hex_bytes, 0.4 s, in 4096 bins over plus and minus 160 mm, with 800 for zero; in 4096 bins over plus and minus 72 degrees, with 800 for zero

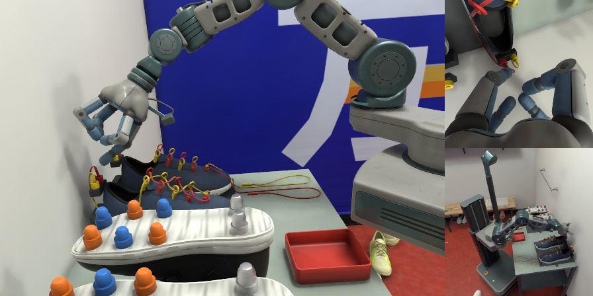R -284 230 678, -60 72 -36, -56 -70 -45, 25, tips 0 -32 166, 21 0 124, 0 12 127, -21 0 125. Base. Camera 433, -2 34 94, 100 7 0

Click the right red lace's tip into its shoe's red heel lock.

800800800800800800A5D8006287E380080080080079D7D9800800800800800800
